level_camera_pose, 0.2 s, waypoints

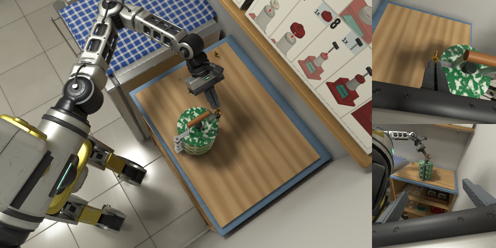R -362 742 -168, 72 14 68, 68 -37 -63, 110. L 92 860 358, 39 72 -58, -84 0 -55, 3. Base. Camera 1055, 0 95 32, 100 0 0
R410686208572514568568463437110 L523715340539572442416500445003 B500500500

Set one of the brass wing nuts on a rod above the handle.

R410685208 L523716340539571441416501445000
